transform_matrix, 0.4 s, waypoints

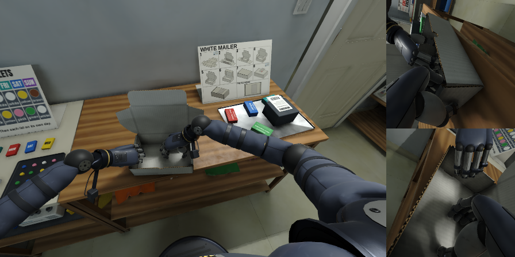R 494 -32 17, 1 0 -100, 30 95 1, 56, tips 12 12 124, 21 82 125, 4 82 125, -13 83 122, -28 85 109. L 510 134 35, 53 -5 -85, 9 100 0, 5, tips 15 -39 122, 22 -58 124, 4 -60 124, -13 -62 121, -28 -61 109. Base. Head -14 50. Camera 120 -18 637, 63 -16 -76, -24 -97 0
right matrix: -0.954 0.299 0.013 0.494 0.299 0.954 0.003 -0.032 -0.011 0.007 -1.000 0.017; gripper: 0.056; thumb: 0.012 0.012 0.124; index: 0.021 0.082 0.125; middle: 0.004 0.082 0.125; ring: -0.013 0.083 0.122; little: -0.028 0.085 0.109
left matrix: -0.844 0.093 0.528 0.510 0.078 0.996 -0.050 0.134 -0.531 -0.001 -0.848 0.035; gripper: 0.005; thumb: 0.015 -0.039 0.122; index: 0.022 -0.058 0.124; middle: 0.004 -0.060 0.124; ring: -0.013 -0.062 0.121; little: -0.028 -0.061 0.109
base: 0.000 0.000 0.000
head: -0.246 0.873

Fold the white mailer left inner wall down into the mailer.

right matrix: -0.954 0.298 0.010 0.494 0.298 0.954 0.019 -0.032 -0.004 0.021 -1.000 0.009; gripper: 0.040; thumb: 0.018 0.019 0.124; ring: -0.012 0.082 0.122
left matrix: -0.729 0.095 0.678 0.518 0.069 0.995 -0.066 0.133 -0.681 -0.002 -0.732 0.018; gripper: 0.001; thumb: 0.018 -0.062 0.112; index: 0.021 -0.048 0.121; middle: 0.004 -0.056 0.122; ring: -0.013 -0.059 0.120; little: -0.027 -0.059 0.109
